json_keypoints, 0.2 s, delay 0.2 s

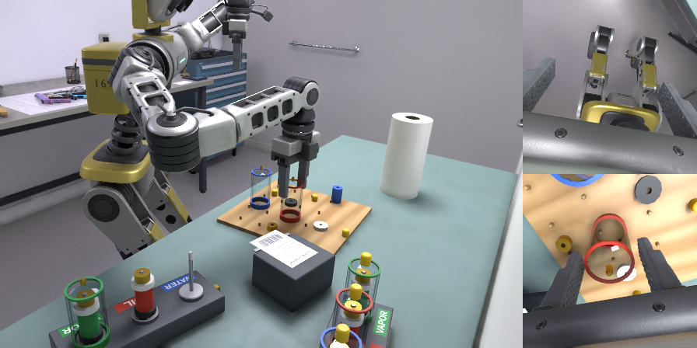R 401 -304 87, 0 0 -100, 65 76 0, 58. L 255 115 287, 0 0 -100, 0 -100 0, 110. Base. Camera 311 -1145 476, 2 92 -39, 100 0 5
{"right": {"points": [401.1, -304.3, 206.9, 375.8, -333.9, 86.9, 426.5, -274.9, 86.9]}, "left": {"points": [254.6, 115.2, 407.2, 254.6, 50.1, 287.2, 254.5, 180.1, 287.1]}, "base": [0.0, 0.0, 0.000]}

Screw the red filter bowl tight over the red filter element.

{"right": {"points": [401.0, -304.3, 207.2, 381.6, -327.0, 87.2, 420.5, -281.6, 87.2]}}
